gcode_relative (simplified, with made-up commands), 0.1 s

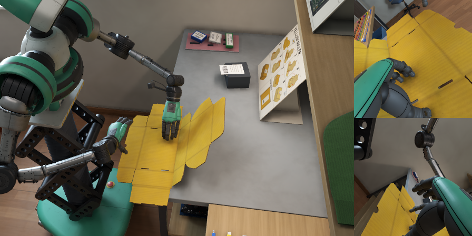R 280 -58 895, 31 51 -81, -21 86 46, 96, tips 15 -17 121, 21 98 126, 4 99 125, -13 99 122, -28 99 105. L 428 79 817, -6 -1 -100, -2 100 -1, 76, tips 22 -2 124, 21 -89 125, 5 -99 124, -12 -92 122, -27 -92 108. Base. Camera 647 -1051 2000, -11 71 -70, 99 15 -1

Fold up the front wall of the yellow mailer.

T1 G91 G1 X-14.0 Y7.0 Z-9.1 A3.7 B-2.5 C0.3 S82.3
T1 M100 (thumb) 0.0 3.9 1.4
T1 M100 (index) 0.0 -4.4 0.7
T1 M100 (middle) 0.0 -3.2 0.2
T1 M100 (ring) 0.0 -3.6 0.0
T2 G91 G1 X1.4 Y0.4 Z-0.3 A0.0 B0.0 C0.0 S53.7
T2 M100 (thumb) 0.5 3.2 -0.1
